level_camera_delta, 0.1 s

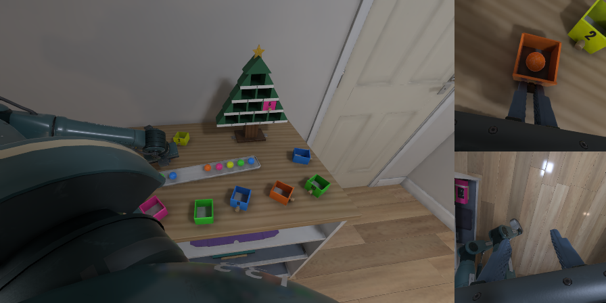R 461 372 -195, 0 100 -1, 56 -1 -83, 60. L -250 473 491, -19 85 50, 94 0 35, 12. Base. Head 41 41. Camera 490, 0 65 76, 100 0 0

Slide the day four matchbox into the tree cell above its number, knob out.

L509487500500501500497 B500500500
